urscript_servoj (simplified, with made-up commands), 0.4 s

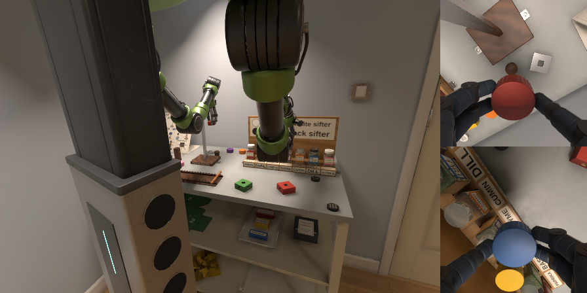R joints -20 34 82 -21 -81 -150, 683 -38 154, 0 0 -100, -97 23 0, 40, tips 0 -29 146, 12 28 147, -12 28 147. L joints 17 42 83 -28 -97 -142, 664 446 234, -3 -3 -100, 41 91 -4, 40, tips 0 29 145, 12 -28 147, -12 -27 147. Torso joints 629. Base. Camera -277 -403 478, 73 61 -31, 63 -78 -6
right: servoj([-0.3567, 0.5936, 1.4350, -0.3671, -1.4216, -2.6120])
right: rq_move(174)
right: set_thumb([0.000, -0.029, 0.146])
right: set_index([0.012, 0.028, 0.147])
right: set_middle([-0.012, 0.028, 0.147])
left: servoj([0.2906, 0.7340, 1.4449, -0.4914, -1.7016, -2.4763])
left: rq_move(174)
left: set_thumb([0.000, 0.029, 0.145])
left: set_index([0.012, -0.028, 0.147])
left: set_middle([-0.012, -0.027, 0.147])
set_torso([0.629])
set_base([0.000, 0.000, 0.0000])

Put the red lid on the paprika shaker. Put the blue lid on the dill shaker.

right: servoj([-0.2058, 0.7220, 1.2276, -0.3729, -1.3466, -2.5952])
right: rq_move(204)
right: set_thumb([0.000, -0.024, 0.145])
right: set_index([0.012, 0.024, 0.146])
right: set_middle([-0.012, 0.024, 0.146])
left: servoj([0.0897, 0.6880, 1.4747, -0.5515, -1.7325, -2.3810])
left: rq_move(205)
left: set_thumb([0.000, 0.023, 0.144])
left: set_index([0.012, -0.023, 0.146])
left: set_middle([-0.012, -0.022, 0.146])
set_base([0.000, 0.000, -0.0001])
